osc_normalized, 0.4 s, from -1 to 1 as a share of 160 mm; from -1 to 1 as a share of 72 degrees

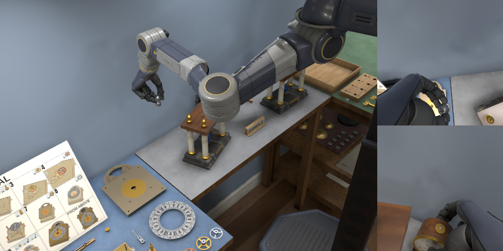R 572 47 898, 20 31 -93, 97 -21 14, 48, tips 15 16 125, 24 79 126, 6 79 125, -10 40 66, -21 39 59. L 539 355 1153, -30 -21 -93, -92 -21 34, 14, tips 15 -31 124, 24 -60 125, 7 -60 125, -10 -43 56, -22 -41 51. Base. Camera -210 1108 1889, 49 -60 -63, -80 -59 -7

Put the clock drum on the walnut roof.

[0.000, 0.000, 0.000, 0.000, 0.000, 0.000, 0.44, 0.007, 0.029, -0.005, 0.001, -0.027, -0.005, 0.000, -0.024, -0.005, 0.000, 0.000, 0.000, 0.000, 0.000, 0.000, 0.000, 0.000, 0.000, 0.000, 0.000, 0.000, 0.99, 0.000, 0.000, 0.000, 0.000, 0.000, 0.000, 0.000, 0.000, 0.000, 0.000, 0.000, 0.000, 0.000, 0.000, 0.000, 0.000, 0.000, 0.000]
